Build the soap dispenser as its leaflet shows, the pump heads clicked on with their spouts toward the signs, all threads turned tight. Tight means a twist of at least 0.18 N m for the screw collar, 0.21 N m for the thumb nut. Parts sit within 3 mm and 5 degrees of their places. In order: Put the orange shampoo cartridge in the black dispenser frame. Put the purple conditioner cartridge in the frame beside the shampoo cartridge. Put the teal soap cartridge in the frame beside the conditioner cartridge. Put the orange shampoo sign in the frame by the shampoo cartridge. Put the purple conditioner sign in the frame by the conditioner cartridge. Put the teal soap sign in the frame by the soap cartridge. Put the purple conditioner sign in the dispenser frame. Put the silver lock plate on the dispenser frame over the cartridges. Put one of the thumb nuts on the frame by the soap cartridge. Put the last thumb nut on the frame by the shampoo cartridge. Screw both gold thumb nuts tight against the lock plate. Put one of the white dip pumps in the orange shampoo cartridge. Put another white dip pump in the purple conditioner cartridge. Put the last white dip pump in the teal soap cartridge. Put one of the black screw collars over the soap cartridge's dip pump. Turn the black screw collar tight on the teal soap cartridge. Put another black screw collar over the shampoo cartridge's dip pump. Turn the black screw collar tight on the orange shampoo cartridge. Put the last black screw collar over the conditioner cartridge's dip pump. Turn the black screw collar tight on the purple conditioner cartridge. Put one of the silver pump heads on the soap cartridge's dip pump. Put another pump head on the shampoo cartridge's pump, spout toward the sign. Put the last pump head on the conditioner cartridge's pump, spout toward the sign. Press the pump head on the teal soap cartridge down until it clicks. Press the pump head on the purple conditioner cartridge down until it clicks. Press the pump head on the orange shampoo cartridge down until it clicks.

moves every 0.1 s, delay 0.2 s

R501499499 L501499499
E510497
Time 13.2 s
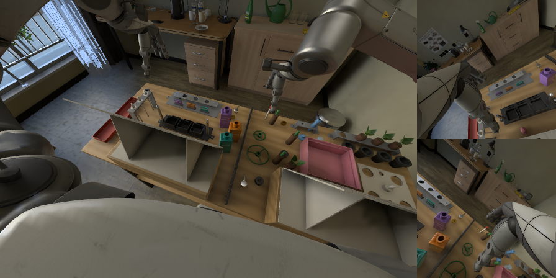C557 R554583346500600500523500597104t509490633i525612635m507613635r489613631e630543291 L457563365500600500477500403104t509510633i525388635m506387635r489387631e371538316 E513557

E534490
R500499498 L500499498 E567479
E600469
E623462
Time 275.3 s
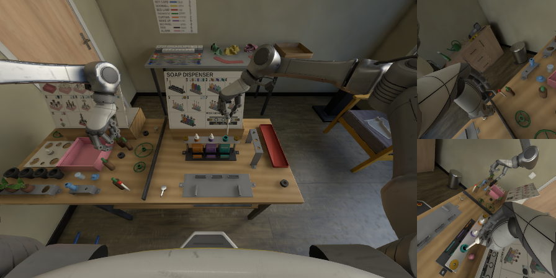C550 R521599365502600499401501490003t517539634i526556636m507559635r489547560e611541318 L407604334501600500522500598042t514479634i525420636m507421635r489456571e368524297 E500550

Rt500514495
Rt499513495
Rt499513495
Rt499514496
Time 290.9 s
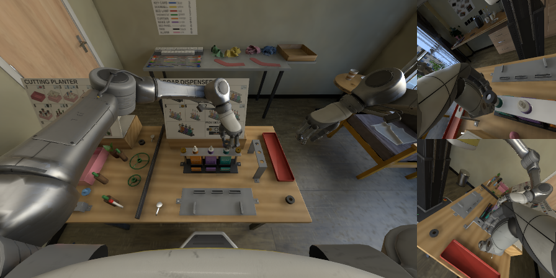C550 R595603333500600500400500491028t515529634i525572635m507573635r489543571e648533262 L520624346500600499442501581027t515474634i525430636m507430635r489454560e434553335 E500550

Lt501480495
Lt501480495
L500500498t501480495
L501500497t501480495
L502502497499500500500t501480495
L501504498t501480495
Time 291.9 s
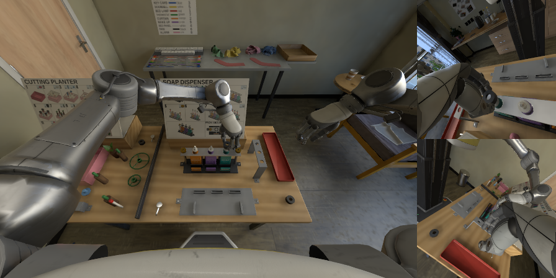C550 R595603333500600500400500491028t515529634i525572635m507573635r489543571e648533262 L521626345500600498442502581027t515474634i525430636m507430635r489454560e435555335 E500550

L499510499t500480495
L499509498t500480495
L499506498t500480495
Lt500480495
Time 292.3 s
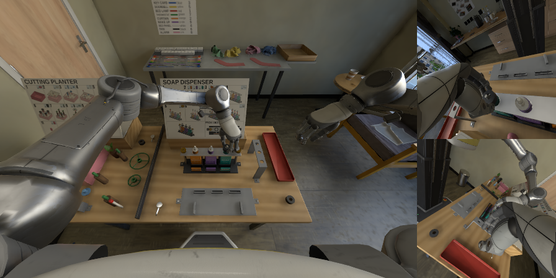C550 R595603333500600500400500491028t515529634i525572635m507573635r489543571e648533262 L521631345500600498442502581027t515474634i525430636m507431635r489454560e436558334 E500550

Lt500480495
Lt500480495
Lt500480495
L499499499t500480495
Lt500480495
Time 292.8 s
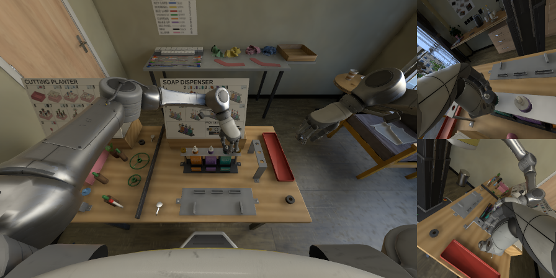C550 R595603333500600500400500491028t515529634i525572635m507573635r489543571e648533262 L521633345500600498442502581027t514474634i525430636m507431635r489454560e436559334 E500550

Lt500480495
Lt500480495
Lt500480495
Lt500480495
Lt500480495
Lt500480495
L499499499500503500500t500480495m500506498
L498500499500513500500t500481495
L498502499501525500500t500481495
L498502498501540500500t500481496
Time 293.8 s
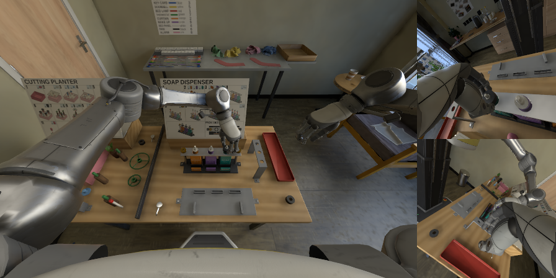C550 R595603333500600500400500491028t515529634i525572635m507573635r489543571e648533262 L521632345500600498445502584028t515474634i525430636m507431635r489454560e436559334 E500550

L498501498500551501500t500481496
L498500499500556501500t500481496i499512497
L498500499501557501500t500481495
L498500499501558501500t500481495
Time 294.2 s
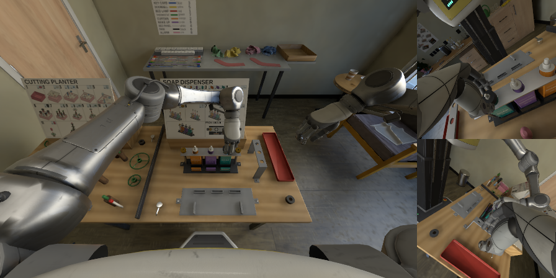C550 R595603333500600500400500491028t515529634i525572635m507573635r489543571e648533262 L520633345499600498504502600027t514474634i525430635m507431635r489454560e452559334 E500550

L498499499501558501500t500482495
L498499499501558501500t499482495
L498500500501557501500t500482495
L498499500501557501500t500482495
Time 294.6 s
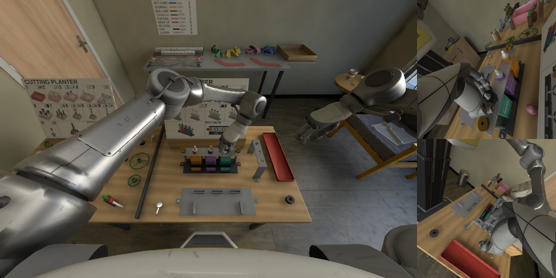C550 R594603333500600500400500490028t515529634i525572635m507573635r489543571e648533262 L520633345499600500578501562027t515474634i527430636m507430635r489454560e470553330 E500550

L498499500501557500500t500482495
L499500501500557500500t500482495e503468497
L499499501500557501500t500482495
L499499500501556500500t500481495
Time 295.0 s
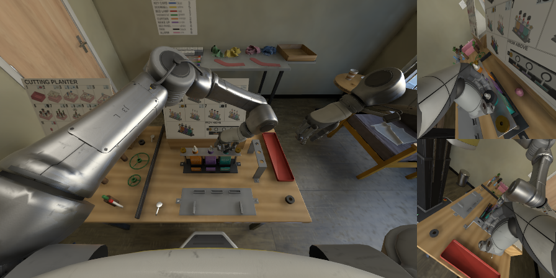C550 R594603334500600500400500491028t515529634i525572635m507573635r489543571e648533262 L520633346499600502598501482027t515474634i527431636m507430635r489454560e474541329 E500550

L500499500500556500500t500481495
L500499500500556500500t500481495
L500499500500556500500t500481495
L500499499500556500500t500481496
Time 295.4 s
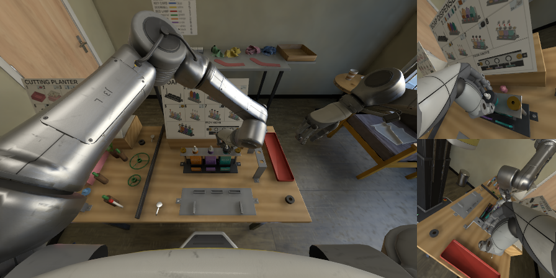C550 R594603334499600500400500491028t515529634i525572635m507573635r489543571e648533263 L520633346500600502552502414027t514474634i526431636m507431635r489454560e471527328 E500550

L500499499500553500500t500481495
L499499498500543499500t500481495
L499499498500530499500t500481495
L499499499500515499500t500481496
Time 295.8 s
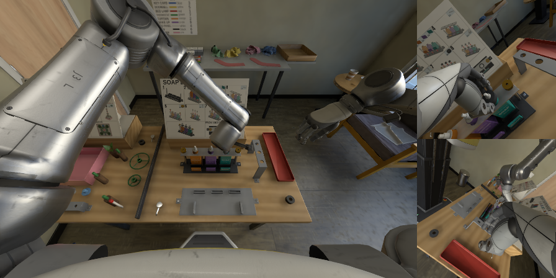C550 R595603334500600500400500491028t515529634i525572635m507573635r489543571e648533262 L520633346501600501474502403027t514474634i527431636m507431635r489454560e459518329 E500550

Lt500482496i497512496
Lt500481496
Lt500481495
Lt500487497i499508498m500504499
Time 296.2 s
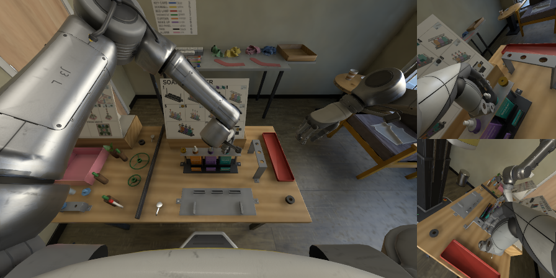C550 R595603333500600500400500491028t515529634i525572635m507573635r489543571e648533262 L520633346502600501455502411028t514475634i526431636m507431635r489454560e453516330 E500550

L499499499499497501500t500496499i500502499m500501499
L499499498499493502500t500501500i500499500m500499500e513497497
L499499498499485502500
L499499498499474501500t500501500i500499500m500499500
L499500499500460500500m500499500
